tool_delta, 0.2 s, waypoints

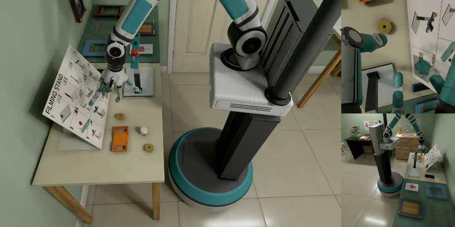R -220 722 680, -18 98 -1, -51 -8 86, 61, tips 0 -39 146, 113 -37 129, 23 31 146, -23 31 147, -110 -35 132. Base. Camera 1647, 4 78 62, 100 -5 0

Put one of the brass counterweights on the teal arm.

R490486544508489470500t500500500i500500500m500500500r501500500l497499497 B500500500
